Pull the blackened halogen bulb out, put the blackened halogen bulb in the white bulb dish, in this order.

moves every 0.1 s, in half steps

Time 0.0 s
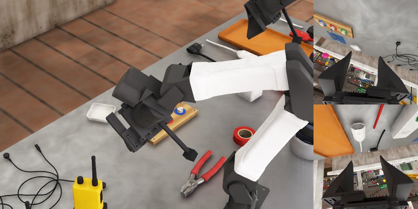C537 R583704617441573535447497416075 L497706486463576553431516429075

L500500500500500500496
L505500510498502500500
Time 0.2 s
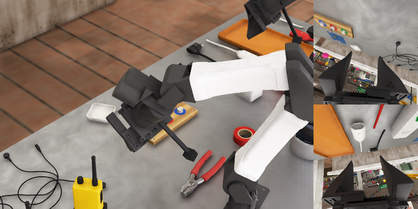C537 R583704617441573535447497415075 L497706486463576553431516429071

L512498527494504500490
L524500552488510499500
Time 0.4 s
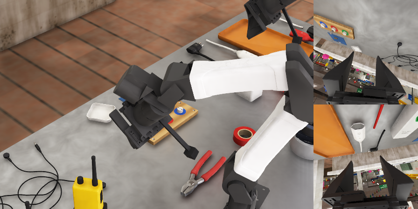C537 R583704617441573535447497415075 L499706488465578552430515430063

L534500575484514501492
L541498593480516502500
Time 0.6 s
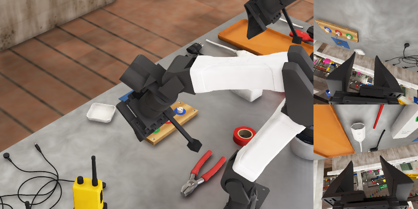C537 R583704617441573535447497415075 L502706495467580550427512433055

L542496604480516502492
L544498608478518502500
